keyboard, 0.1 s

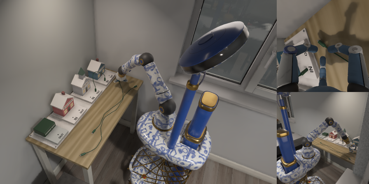R -58 1231 1457, -10 83 55, 17 56 -81, 30, tips 0 -23 133, 19 11 132, -20 11 132. Base. Camera 1277, 6 68 73, 100 -9 0

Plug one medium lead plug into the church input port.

> a1 f4 w4 q1
